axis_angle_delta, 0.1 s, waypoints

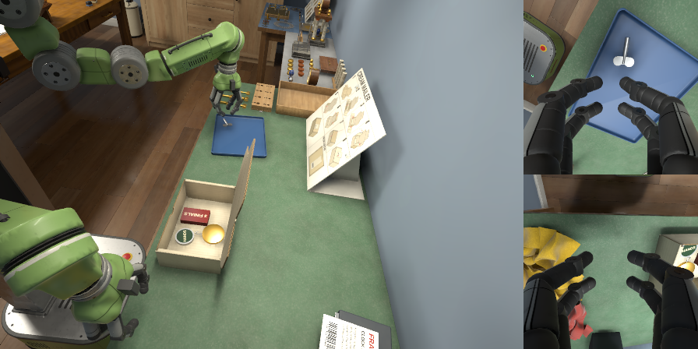R 472 -305 954, 7 15 -99, -2 99 14, 40, tips 19 -28 147, 18 28 147, -18 28 147, -18 -28 147. L 535 415 920, -1 -2 -100, 83 55 -2, 19, tips 18 18 147, 18 -18 146, -18 -18 147, -18 18 147. Base. Camera 661 -483 1495, 4 71 -70, 99 7 12

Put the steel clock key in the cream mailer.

right position: 0.0 -0.1 0.0; gripper: 4.0; thumb: 0.0 0.0 0.0; index: 0.0 0.0 0.0; middle: 0.0 0.0 0.0; ring: 0.0 0.0 0.0
left position: 0.1 2.4 -1.7; rotation: 0.17 -0.08 -0.98 3.9; thumb: 0.0 0.0 0.0; index: 0.0 0.0 0.0; middle: 0.0 0.0 0.0; ring: 0.0 0.1 -0.1
base: -0.1 0.0 0.0
